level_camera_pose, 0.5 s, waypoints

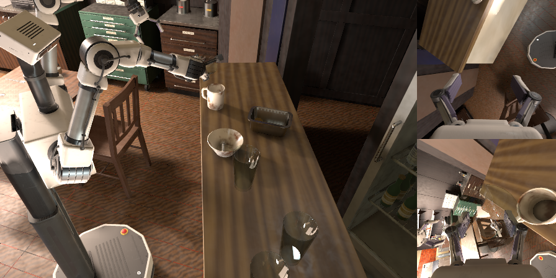R -24 608 1149, 15 45 88, 43 77 -47, 71. L -257 571 1365, 48 86 -18, -82 36 -45, 96. Camera 779, 0 66 75, 100 0 0
R494652537515545588543577453071 L436643591548586482418536455096

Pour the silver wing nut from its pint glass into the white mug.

R486658543490533594532590472061
